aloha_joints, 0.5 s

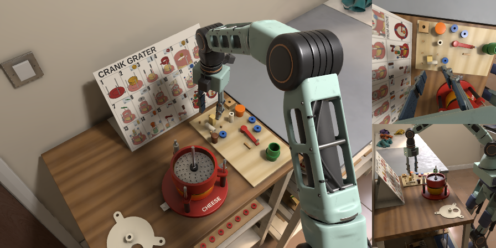R joints 27 42 14 81 -10 59 57, 580 -176 126, 0 0 -100, -93 -37 0, 49. Torso joints 396. Base. Camera 48 268 889, 54 -35 -77, -59 -81 -5
[0.463, 0.725, 0.237, 1.410, -0.182, 1.028, 0.999, 0.36, 0.396, 0.000, 0.000, 0.000]

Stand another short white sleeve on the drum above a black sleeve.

[0.421, 0.792, 0.167, 1.395, -0.144, 0.968, 1.204, 0.36, 0.396, 0.000, 0.000, 0.000]
